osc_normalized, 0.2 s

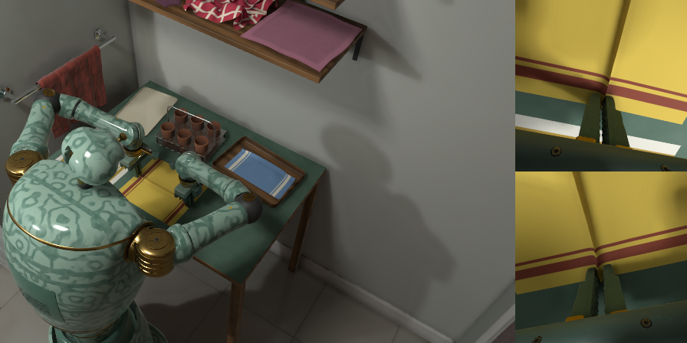R 467 -66 13, 0 1 -100, 100 1 0, 9. L 464 179 13, 0 0 -100, -100 -1 0, 5. Base. Camera -395 -767 1455, 59 30 -75, 53 -84 8

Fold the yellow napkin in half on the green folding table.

[0.003, -0.001, 0.043, 0.000, 0.000, 0.000, 0.85, 0.002, 0.001, 0.037, 0.000, 0.000, 0.000, 0.88, 0.000, 0.000, 0.000]
